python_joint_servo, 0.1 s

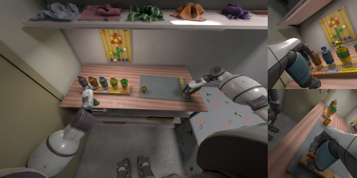R joints 17 64 -12 82 103 -79 -88, 507 -571 76, -1 0 -100, 18 98 0, 25, tips 21 35 153, 34 80 154, 9 80 155. L joints 1 41 -26 139 -27 -67 71, 514 217 193, 56 0 -83, -80 -26 -54, 80, tips 21 -8 153, 33 -107 154, 9 -108 155. Torso joints 554. Base. Head -8 53. Camera 122 -11 746, 60 -9 -80, -15 -99 0
right.servo_j([0.294, 1.120, -0.217, 1.424, 1.790, -1.378, -1.542])
right.gripper.move(0.025)
right.move_thumb(0.021, 0.035, 0.153)
right.move_index(0.034, 0.080, 0.154)
right.move_middle(0.009, 0.080, 0.155)
left.servo_j([0.019, 0.724, -0.454, 2.429, -0.479, -1.170, 1.234])
left.gripper.move(0.080)
left.move_thumb(0.021, -0.008, 0.153)
left.move_index(0.033, -0.107, 0.154)
left.move_middle(0.009, -0.108, 0.155)
torso.move(0.554)
base.move(0.000, 0.000, 0.000)
head.move(-0.148, 0.921)

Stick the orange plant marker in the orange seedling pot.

right.servo_j([0.293, 1.118, -0.218, 1.423, 1.787, -1.375, -1.544])
right.gripper.move(0.021)
right.move_thumb(0.021, 0.038, 0.153)
right.move_index(0.034, 0.078, 0.154)
right.move_middle(0.009, 0.079, 0.155)
